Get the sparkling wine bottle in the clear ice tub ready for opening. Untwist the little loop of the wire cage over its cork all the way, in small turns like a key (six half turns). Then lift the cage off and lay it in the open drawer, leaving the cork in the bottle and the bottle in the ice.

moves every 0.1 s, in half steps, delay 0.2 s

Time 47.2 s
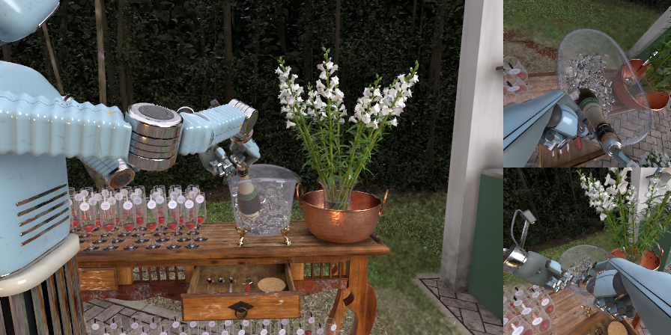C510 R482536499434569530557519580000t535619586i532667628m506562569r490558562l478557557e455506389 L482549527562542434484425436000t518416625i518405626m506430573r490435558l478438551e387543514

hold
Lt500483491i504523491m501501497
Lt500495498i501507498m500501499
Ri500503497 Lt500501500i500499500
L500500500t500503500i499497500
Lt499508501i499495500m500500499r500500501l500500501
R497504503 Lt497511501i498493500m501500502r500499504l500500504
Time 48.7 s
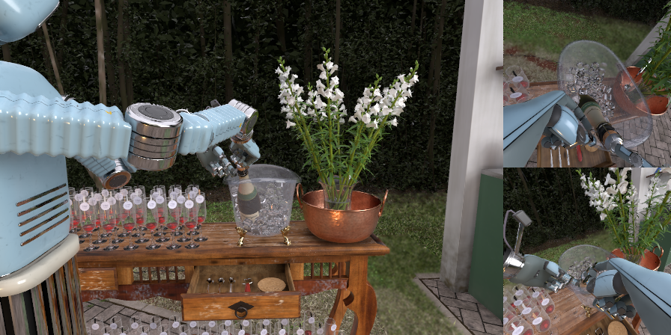C510 R482536499434569530556519580000t535619586i532667627m506562569r490558562l478557557e455506389 L482549527564552444482439423000t516427626i517394627m507430578r490437570l479439560e383544513

L495498491567500486500m500500502l501500501e455514486
L497498492567498486500e461514484
L497500492569498485500m500501502e466520476
L497502492569498485500e471526470
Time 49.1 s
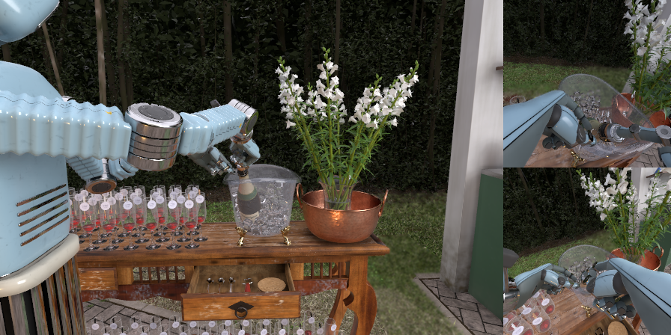C510 R482536499434569530556519580000t535619586i532667627m506562569r490558562l478557557e455506389 L481548526570566474479485403000t516426626i517394627m507430579r490437571l479439562e373547511

L497502492569496487500e476530466
L500506494569496487500m500500501e482528466
L502508493571496486500
L500510494571496486500e497518480
